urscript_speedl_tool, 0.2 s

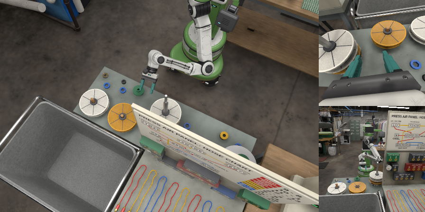R -104 1389 663, -28 62 -74, -94 0 35, 62. Base. Camera 1548, -1 93 37, 100 1 0

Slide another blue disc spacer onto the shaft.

speedl(in_tool([-0.064, 0.221, 0.016, 0.23, 0.01, -0.13]), a=5)
rq_move(88)
set_base([0.000, 0.000, 0.00])
